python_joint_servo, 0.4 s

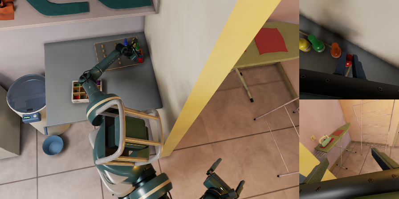R joints 23 66 41 142 -95 90 33, 353 -315 485, 91 24 -33, 24 -97 -5, 110. L joints -5 57 17 80 -109 54 -24, 476 595 84, 67 -2 -74, -3 -100 0, 16. Torso joints 483. Base. Camera -42 -220 1433, 27 33 -91, 85 -52 6
right.servo_j([0.405, 1.156, 0.720, 2.481, -1.651, 1.567, 0.580])
right.gripper.move(0.110)
left.servo_j([-0.083, 0.989, 0.292, 1.391, -1.898, 0.942, -0.419])
left.gripper.move(0.016)
torso.move(0.483)
base.move(0.000, 0.000, 0.000)

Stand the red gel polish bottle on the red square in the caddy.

right.servo_j([0.407, 1.160, 0.720, 2.479, -1.649, 1.566, 0.581])
left.servo_j([-0.299, 1.028, 0.555, 1.611, -1.919, 1.054, -0.250])
left.gripper.move(0.010)
